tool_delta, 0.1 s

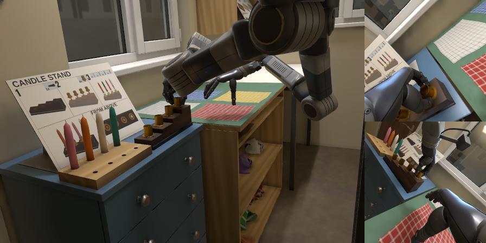R 135 279 1207, -31 95 0, -95 -31 1, 96, tips 15 -12 123, 21 106 124, 4 106 125, -13 107 122, -28 104 102. L -39 256 1131, 0 100 -1, 88 0 -48, 27, tips 14 -24 124, 24 -67 126, 6 -66 124, -10 -43 56, -22 -42 51. Base. Camera 1121, -2 29 96, 100 8 0

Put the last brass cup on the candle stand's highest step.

R500500500500500500500 L500501499500500500514t501506500i500493499m500491500r500503503l501503503 B500500500
